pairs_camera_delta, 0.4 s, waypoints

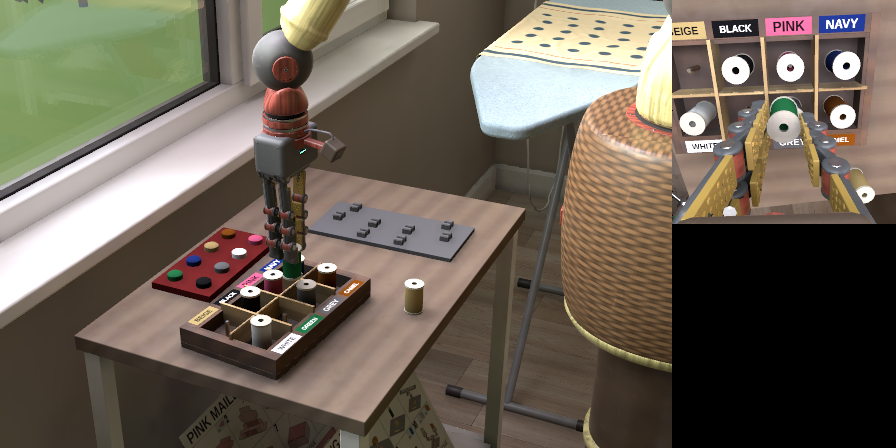R -66 27 1463, 2 89 45, 52 -40 76, 28. Camera 1541, -1 -90 -44

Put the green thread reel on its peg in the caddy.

position x=-12 y=+42 z=-37 rotation rx=-0.5 ry=-0.1 rz=+0.1 grip=-8
